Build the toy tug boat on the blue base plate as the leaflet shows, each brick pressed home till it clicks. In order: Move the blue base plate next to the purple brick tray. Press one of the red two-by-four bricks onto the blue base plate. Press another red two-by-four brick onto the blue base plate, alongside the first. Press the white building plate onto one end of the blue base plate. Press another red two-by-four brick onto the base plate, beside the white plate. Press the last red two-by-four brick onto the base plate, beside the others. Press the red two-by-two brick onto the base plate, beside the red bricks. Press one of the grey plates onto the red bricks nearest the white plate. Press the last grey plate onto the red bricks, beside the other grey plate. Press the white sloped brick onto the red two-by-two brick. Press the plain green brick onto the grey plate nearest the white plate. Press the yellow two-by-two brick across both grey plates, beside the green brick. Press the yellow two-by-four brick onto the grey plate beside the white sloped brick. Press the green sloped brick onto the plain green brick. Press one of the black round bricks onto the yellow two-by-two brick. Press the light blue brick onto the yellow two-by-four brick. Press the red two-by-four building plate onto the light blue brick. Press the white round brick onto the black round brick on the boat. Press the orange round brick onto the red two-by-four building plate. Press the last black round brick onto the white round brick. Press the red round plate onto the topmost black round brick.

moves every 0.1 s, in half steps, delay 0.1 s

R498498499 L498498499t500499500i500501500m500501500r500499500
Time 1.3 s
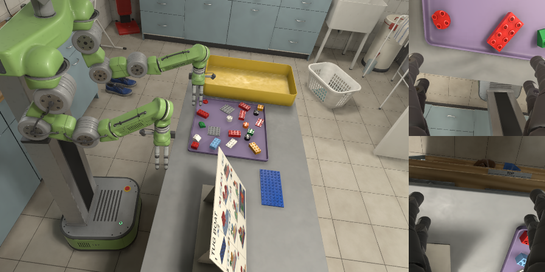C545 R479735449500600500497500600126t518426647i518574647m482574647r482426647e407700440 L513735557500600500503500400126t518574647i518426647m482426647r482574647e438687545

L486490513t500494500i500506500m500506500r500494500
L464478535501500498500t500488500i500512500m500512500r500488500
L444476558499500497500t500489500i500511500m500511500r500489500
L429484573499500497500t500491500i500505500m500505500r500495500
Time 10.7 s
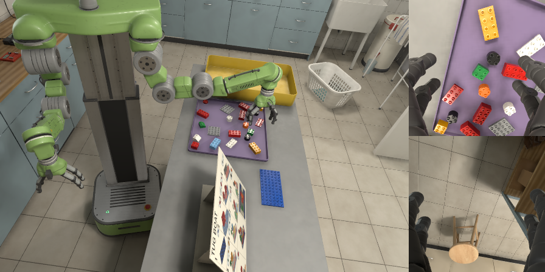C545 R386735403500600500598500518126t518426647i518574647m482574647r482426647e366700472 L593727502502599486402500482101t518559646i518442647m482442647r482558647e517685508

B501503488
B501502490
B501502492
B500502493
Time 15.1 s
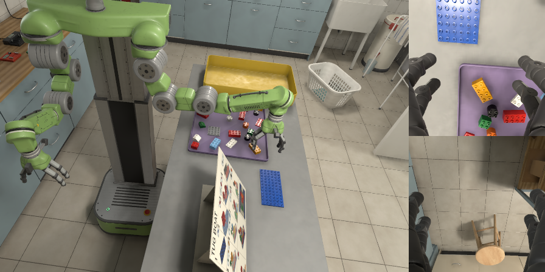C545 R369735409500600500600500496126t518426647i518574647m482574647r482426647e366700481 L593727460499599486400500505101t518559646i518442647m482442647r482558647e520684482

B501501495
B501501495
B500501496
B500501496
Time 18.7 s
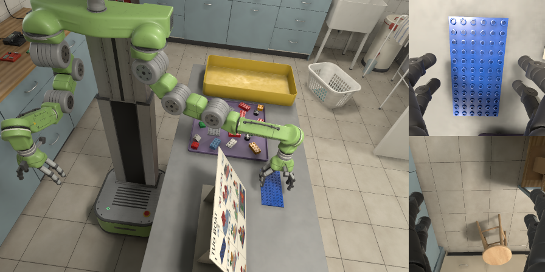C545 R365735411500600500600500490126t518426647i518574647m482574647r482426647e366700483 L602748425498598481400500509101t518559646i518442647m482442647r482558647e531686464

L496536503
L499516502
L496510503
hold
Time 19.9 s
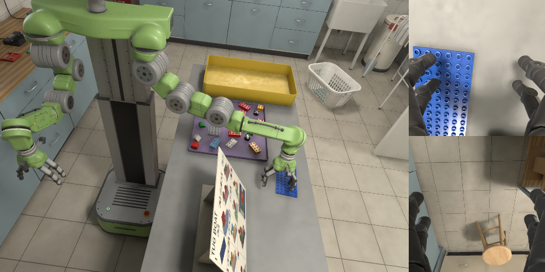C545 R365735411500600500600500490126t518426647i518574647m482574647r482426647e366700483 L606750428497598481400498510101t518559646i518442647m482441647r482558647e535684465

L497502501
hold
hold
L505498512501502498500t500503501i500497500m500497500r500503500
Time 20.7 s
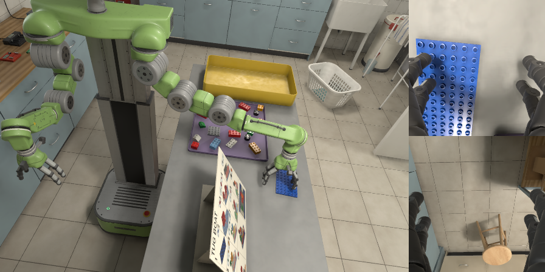C545 R365735411500600500600500490126t518426647i518574647m482574647r482426647e366700483 L609752432497598481401500513119t518567647i518433647m482433647r482567647e538682466

L524500534498508495500i500498500r500503500
L520500530500506496500m500499500
L516498525500504496500
L506504515
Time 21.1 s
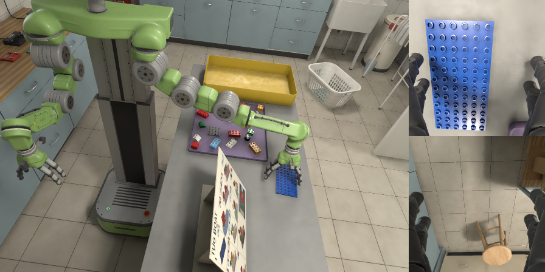C545 R365735411500600500600500490126t518426647i518574647m482574647r482426647e366700483 L615752439500598481402503518126t518574646i518426647m482426646r482574646e541679469

L502508505
L498512503
L496512503e504486497
L496512503
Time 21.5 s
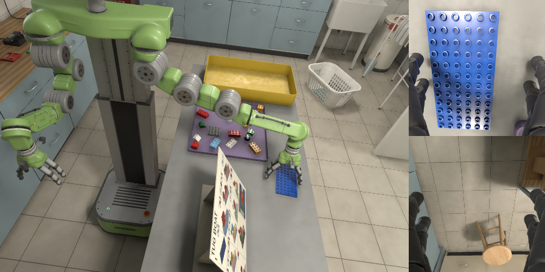C545 R365735411500600500600500490126t518426647i518574647m482574647r482426647e366700483 L617755440500598481402504519126t518574646i518426647m482426646r482574647e543678470

L496508503
L496504503e503490499
hold
hold
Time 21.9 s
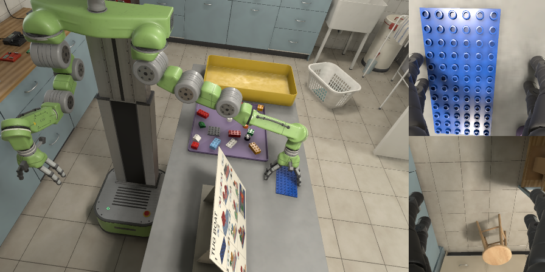C545 R365735411500600500600500490126t518426647i518574647m482574647r482426647e366700483 L616757440500598481402504519126t518574646i518426647m482426646r482574647e544675470

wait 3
Lr500499500
hold
hold
L494498503t500494500i500506500m500506500r500494500e497512501
L488498505t500488500i500511500m500512500r500489500e491528504
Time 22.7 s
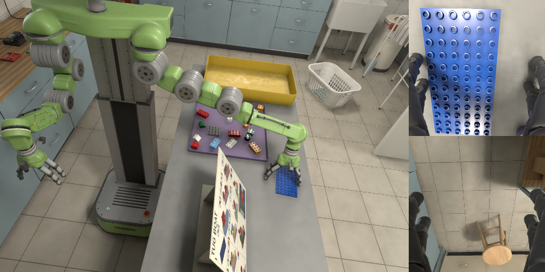C545 R365735411500600500600500490126t518426647i518574647m482574647r482426647e366700483 L616757440500598481402504519126t518574646i518426647m482426646r482574646e544674470

L485498506499500502500t500488500i500511500m500512500r500488500e488534505
L484500505501500503500t500491500i500510499m500512500r500488500
L482500504501500503500t500494500i500511499m500512500r500488500
L482500504501502503500t500495500i500511500m500498500r500487500
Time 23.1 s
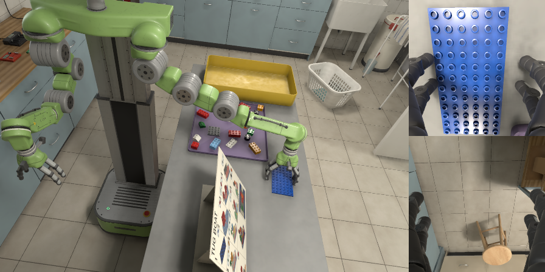C545 R365735411500600500600500490126t518426647i518574647m482574647r482426647e366700483 L614757441499598481402503519103t518560647i518441647m482440646r482560646e541680470

L483500506501502503500t500495500i500512500m500495500r500487500
L485498506t500494500i500512500r500487500
L488498505499500502500t500493500i500499500r500494500
L491500504t500492500i500497500r500500501
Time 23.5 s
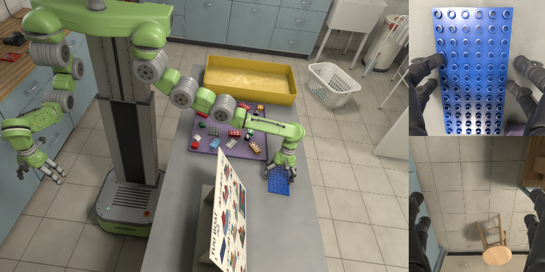C545 R365735411500600500600500490126t518426647i518574647m482574647r482426647e366700483 L611757441498598482402501520086t518553647i518451646m482438646r482548646e538685471

L494500503501500503500t500492500i500498500r500501500
Lt500496500i500501500m500501500r500499500
Lt500501500i500511500m500511501r500489499
Lt500492500i500525499m500525502r500476498
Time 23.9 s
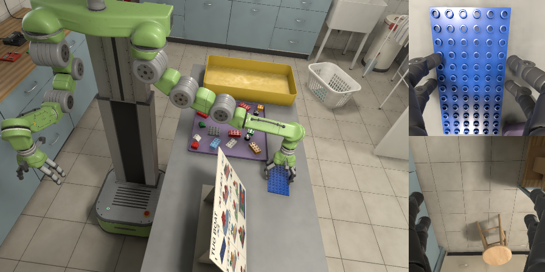C545 R365735411500600500600500490126t518426647i518574647m482574647r482426647e366700483 L611757441497598482402500520080t518545647i518449646m482438646r482547646e539685471

Lt500485499i500533496m500533500r500469495
Lt500492499i500523498m500522501r500477497
Lt500499500i500506500m500516501
Lt500508500i500482502m500512499r500503500
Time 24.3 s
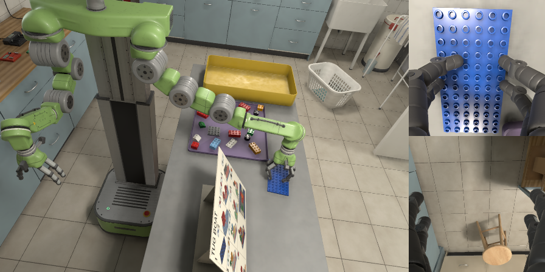C545 R365735411500600500600500490126t518426647i518574647m482574647r482426647e366700483 L611756441497598482402501520043t518534646i518476644m482448647r482540646e538685471

Li500483502m500514498
Lt500505500m500516498r500503500
Lm500515498
Lm500515499
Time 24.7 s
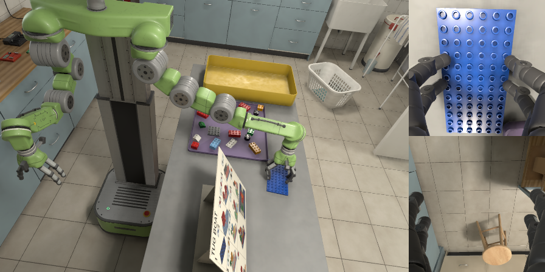C545 R365735411500600500600500490126t518426647i518574647m482574647r482426647e366700483 L611756441497598482402500520066t518542646i518459647m482452646r482545646e539684471

L492502502m500515499r500497501
L493494501i500499500m500516499
L494480499r500494501
L493458501498496499500m500515499
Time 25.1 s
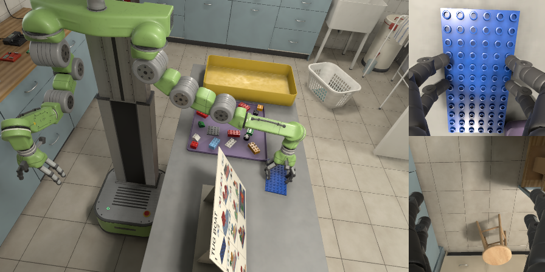C545 R365735411500600500600500490126t518426647i518574647m482574647r482426647e366700483 L611756441496598482402500520068t518542646i518458647m482456646r482548647e539684471

L490440506498494499500m500507500r500493500
L476442518500488500500m500495501r500499499
L467450530499482502500m500491501
L474472522499486502500m500492501r500502500
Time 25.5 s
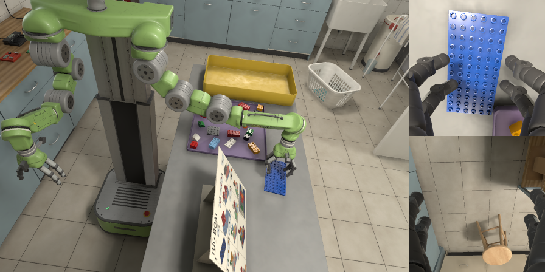C545 R365735411500600500600500490126t518426647i518574647m482574647r482426647e366700483 L607745443498598481401501513068t518542646i518458646m482465646r482541647e534687472

L491488508m500495501
hold
hold
hold
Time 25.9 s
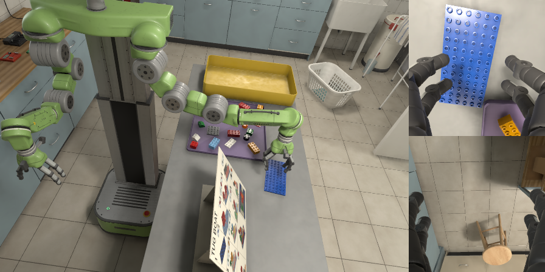C545 R365735411500600500600500490126t518426647i518574647m482574647r482426647e366700483 L605743445498598481400500509068t518542646i518458646m482459647r482542647e531688474

hold
L500504500500504500500t500505500i500494500m500494500r500505500
L505512496500508500500t500511500i500489500m500488500r500511500
L509520492500512500500t500515500i500484500m500484500r500515500
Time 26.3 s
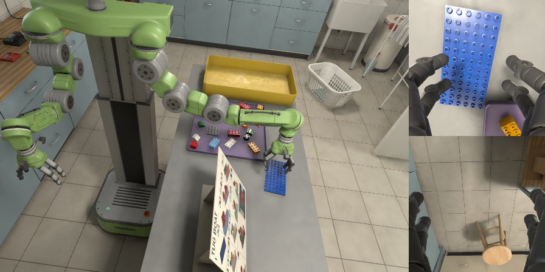C545 R365735411500600500600500490126t518426647i518574647m482574647r482426647e366700483 L606744444498598481401500511074t518545646i518455647m482456647r482545647e532688474

L513526489500514500500
L513530489500514500500
L509532492499512497500i500498500
L505530496499506497500
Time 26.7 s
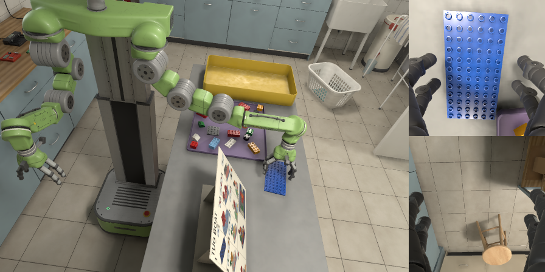C545 R365735411500600500600500490126t518426647i518574647m482574647r482426647e366700483 L609750442495598482402499521100t518558647i518442647m482442647r482558647e536685472

L500526500
L499518502
L498514503
L499510502
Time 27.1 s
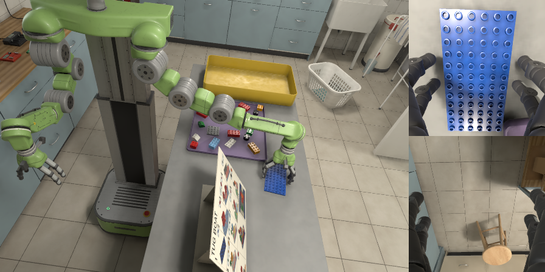C545 R365735411500600500600500490126t518426647i518574647m482574647r482426647e366700483 L609756441495598482403500523101t518558646i518442647m482442647r482558647e538685471

L499508502
L496504503
hold
hold
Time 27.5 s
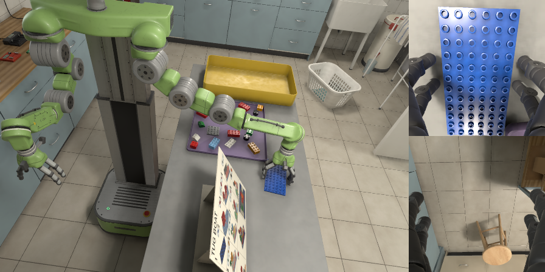C545 R365735411500600500600500490126t518426647i518574647m482574647r482426647e366700483 L610757441496598482403500523101t518558646i518442647m482441647r482558647e538685471

Lr500501500
Lt500496500i500502500m500502500r500498500
Lt500490500i500508500m500508500r500492500
Lt500488500i500512500m500512500r500489500
Li500512500m500512500r500488500
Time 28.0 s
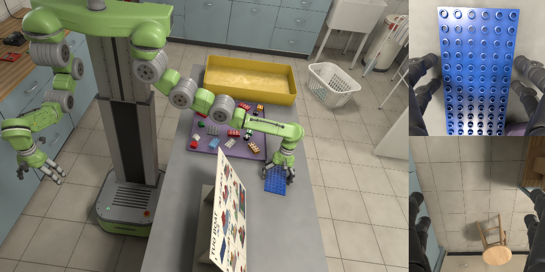C545 R365735411500600500600500490126t518426647i518574647m482574647r482426647e366700483 L610757441496598482403500523089t518551647i518446647m482444647r482555647e538686471

Lt500495500i500505500m500499500r500501500
Lt500500501i500499500m500499500r500501500
Lt500502501i500509500m500511501r500489501
hold
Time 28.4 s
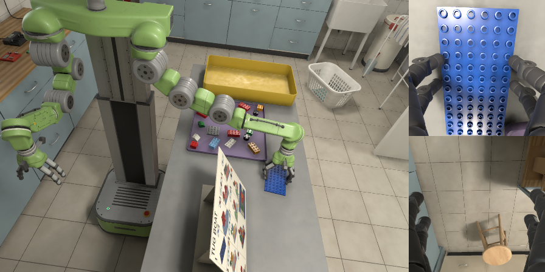C545 R365735411500600500600500490126t518426647i518574647m482574647r482426647e366700483 L609757441496598482403500523078t518546647i518452647m482445646r482554646e538686471

Lt500499500i500511500m500513500r500487500
Lm500513500r500487500
Lm500512500
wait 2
Lm500510500r500488500
Lt500503500i500501500m500505501r500493501
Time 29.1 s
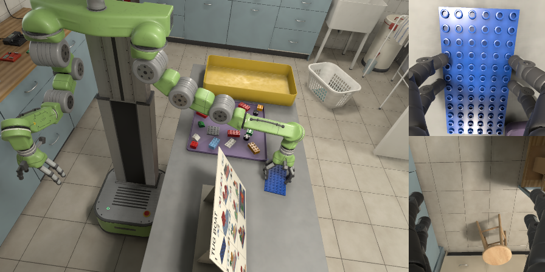C545 R365735411500600500600500490126t518426647i518574647m482574647r482426647e366700483 L610757441496598482403500522073t518546647i518457647m482450646r482551646e538685471

Lt500509500i500491501m500496501r500502501
Lt500513499i500483499m500490500r500509500
Li500484499m500490500r500510500
Lm500492499r500508499
Lt500502500m500494500
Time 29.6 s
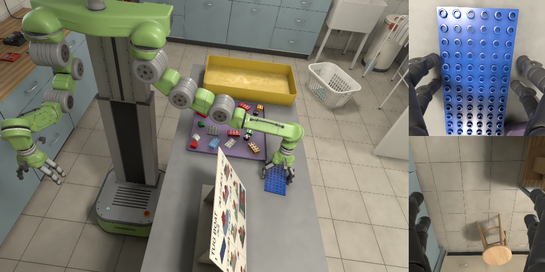C545 R365735411500600500600500490126t518426647i518574647m482574647r482426647e366700483 L609757441496598482403500522098t518558647i518444647m482442647r482557647e538686471

hold
Lm500497500
Lr500499500
Lm500500499
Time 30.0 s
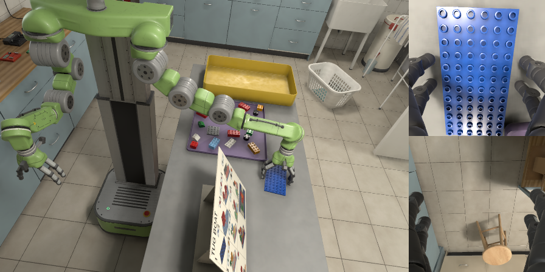C545 R365735411500600500600500490126t518426647i518574647m482574647r482426647e366700483 L609757441496598482403500523104t518560646i518440646m482437647r482561646e537686471

Lm500501499
Lm500502500
hold
L499500502m500502501r500498501
L497502501r500499500
L496502503
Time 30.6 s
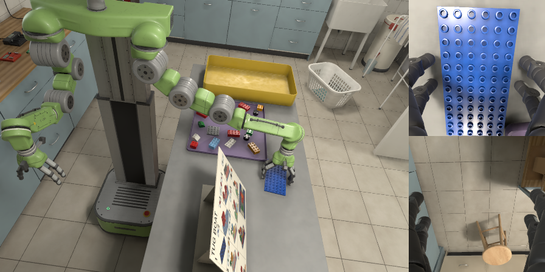C545 R365735411500600500600500490126t518426647i518574647m482574647r482426647e366700483 L610758441496598482403500523104t518560646i518440646m482439646r482561646e538685471

Lm500502500r500499500
hold
Lr500499501
Lm500503501
Lt500497500i500504500m500505501r500495501
L496504503t500492500i500509500m500510500r500490500
L496506503t500488500i500511500m500513500r500488500
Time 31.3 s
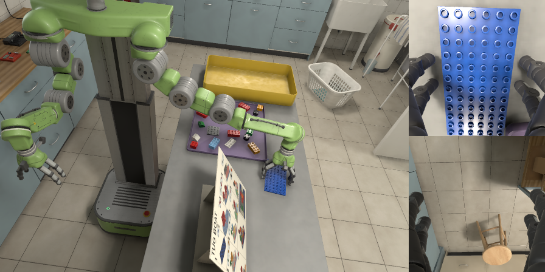C545 R365735411500600500600500490126t518426647i518574647m482574647r482426647e366700483 L610757441496598482403500523103t518560646i518441646m482439646r482561646e538685471

Li500506500r500489500
Li500504500m500507501r500493501
Lt500502500m500503501r500497501
Lt500502501i500510500m500512501r500488501
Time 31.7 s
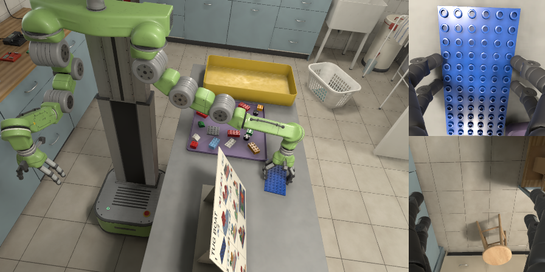C545 R365735411500600500600500490126t518426647i518574647m482574647r482426647e366700483 L610758441496598482403500522082t518549646i518450646m482446646r482555646e538685471

hold
L495508502t500497501i500511500m500515501r500485501
L495508502t500496500m500514500
L495508502499502502500r500485501
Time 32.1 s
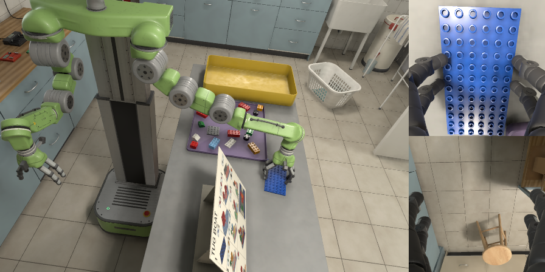C545 R365735411500600500600500490126t518426647i518574647m482574647r482426647e366700483 L610757441496598482403501522078t518550647i518457646m482448646r482554646e538685471

hold
Lt500498500r500484501
Lt500499500
L494504499
L493500496
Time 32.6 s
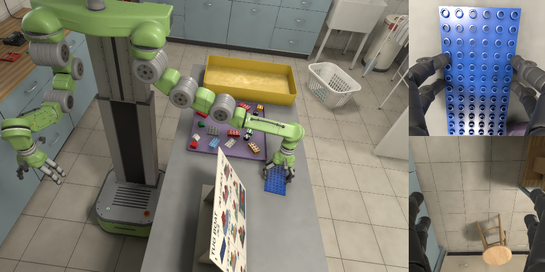C545 R365735411500600500600500490126t518426647i518574647m482574647r482426647e366700483 L610757441496598482403500523075t518549647i518458646m482449646r482554646e538685471

L493498492r500485500
L494496490
L495494493
L495498497t500499500
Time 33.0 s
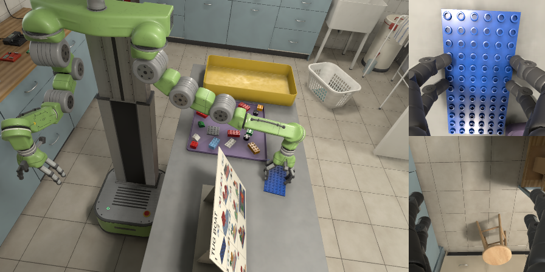C545 R365735411500600500600500490126t518426647i518574647m482574647r482426647e366700483 L610756440496598482403500523070t518548647i518462646m482455646r482548646e538684470

Lt500498500i500503500m500508500r500490500
L497498501t500497500i500504500m500510500r500488500
Lt500496500i500505499m500512500r500487500
Lt500496500i500505499m500513500r500485500
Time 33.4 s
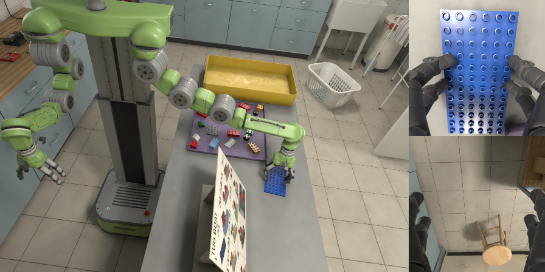C545 R365735411500600500600500490126t518426647i518574647m482574647r482426647e366700483 L609756439495598482403500523064t518546647i518466646m482455646r482547646e538684470

Lt500496500i500505499m500515499r500484499
Lt500497500i500505500m500517499r500482499
L497498501500502500500t500499499i500488501m500504500r500494500
L496498503500506500500
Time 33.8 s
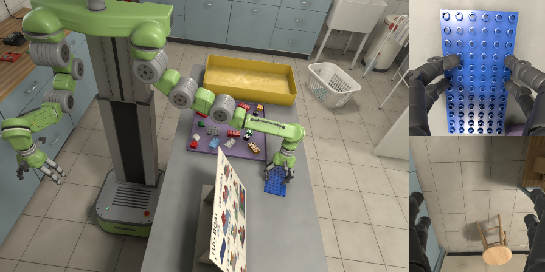C545 R365735411500600500600500490126t518426647i518574647m482574647r482426647e366700483 L609756439495598482403500523054t518541647i518471646m482455647r482547647e538684470

L495498502500514500500m500505500r500493500
L492500502500522500500m500506500r500492500
L490500501500528500500r500491499
L487500502500532500500m500507499r500490499
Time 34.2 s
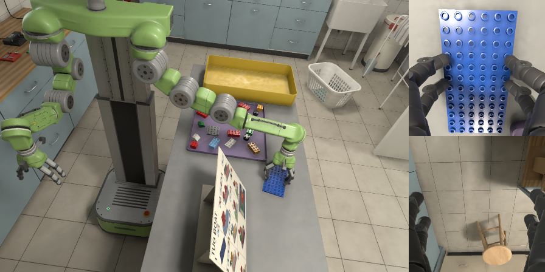C545 R365735411500600500600500490126t518426647i518574647m482574647r482426647e366700483 L609756439493598483406500535067t518542646i518458646m482454647r482547647e539683470

L486500504500536500500m500508499r500489499
L485500503500538500500m500510499
L484500505500536500500m500511500r500489500
L483500506499536502500m500513500r500488500
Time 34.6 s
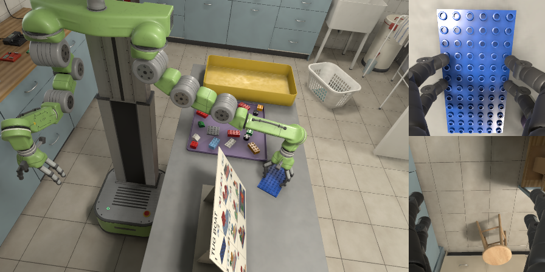C545 R365735411500600500600500490126t518426647i518574647m482574647r482426647e366700483 L606756439489598485419500559068t518541646i518458646m482453646r482545646e539682469

L483500506499536502500r500487500
L480502507500536500500m500514500
L479502509500538500500m500515499r500486499
L476502510500538500500m500516499r500485499
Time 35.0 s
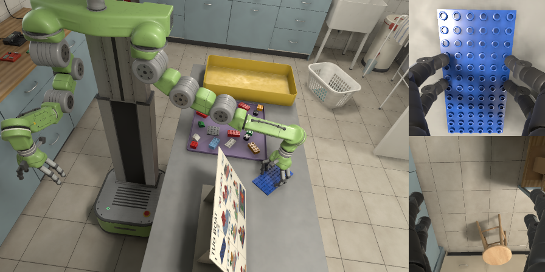C545 R365735411500600500600500490126t518426647i518574647m482574647r482426647e366700483 L603756440486598489438500578068t518542646i518458646m482453646r482546647e539683468

L474502510499536502500m500517499r500484499
L468502512499536502500m500518499
L465502513500538500500m500519499r500483499
L461502512500538500500m500520499r500482499
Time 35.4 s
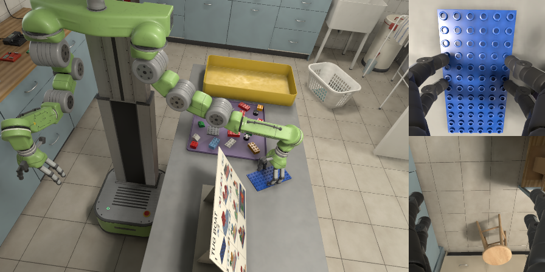C545 R365735411500600500600500490126t518426647i518574647m482574647r482426647e366700483 L597756443483598493462500592068t518542646i518458646m482453646r482546647e535688469

L455500514499536502500
L451502518499536502500m500521498r500480498e464542507
L445502520501536503500m500521498r500479498e459544507
L436502519501536503500m500522498r500478498
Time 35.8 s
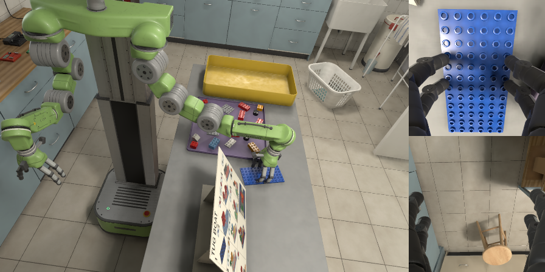C545 R365735411500600500600500490126t518426647i518574647m482574647r482426647e366700483 L588756446483598498489500599068t518542646i518458646m482454647r482546647e527697470

L428502517501530503500m500523497
L420502515501520503500r500477497
L414502514501510503500m500524497r500476497
L412502513m500525497r500475497
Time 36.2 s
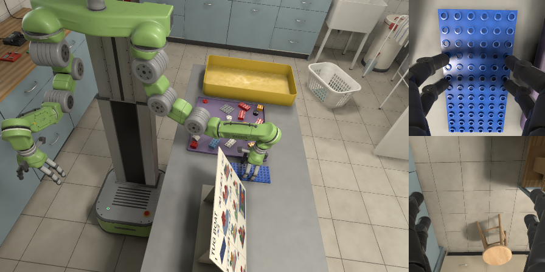C545 R365735411500600500600500490126t518426647i518574647m482574647r482426647e366700483 L573756449483598502508500600068t518542646i518458646m482454647r482546647e514706472

L413502511
L413502511m500526496r500474496
L413502511m500527496r500473496
L414502509m500528496r500472496
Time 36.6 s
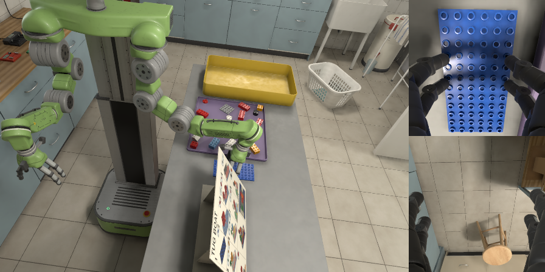C545 R365735411500600500600500490126t518426647i518574647m482574647r482426647e366700483 L554756451483598502509500600068t518542646i518458646m482454647r482546647e497709477

L414502509
L414502509m500529495r500471495
L416502510m500530495r500470495
L421502510r500469495
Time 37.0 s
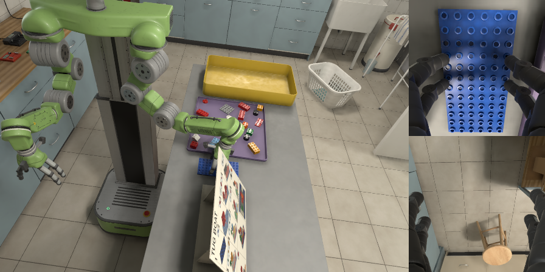C545 R365735411500600500600500490126t518426647i518574647m482574647r482426647e366700483 L536756453483598502509500600068t518542646i518458646m482454647r482546647e480709482

L426502509m500531494r500468494
L432502507m500532494
L439502507r500467493
L446502506m500533493r500466493
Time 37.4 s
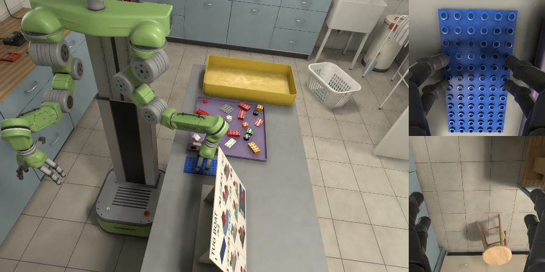C545 R365735411500600500600500490126t518426647i518574647m482574647r482426647e366700483 L521756455482598502509499600068t518542646i518458646m482454647r482546647e466708488

L458502506m500534493r500465493
L469502506
L481502505m500535493r500464492
L492502502m500536492r500463492
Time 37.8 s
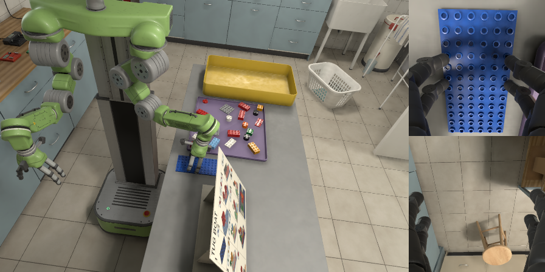C545 R365735411500600500600500490126t518426647i518574647m482574647r482426647e366700483 L513756456482598502509500600068t518542646i518458646m482454647r482546647e459708492

hold
Lm500537492r500462491
Lt500502500i500498500m500536492r500463491e496486503
Lt500508500i500493500m500531494r500468494e497488501
L497502501t500513500i500487500m500525497r500474497
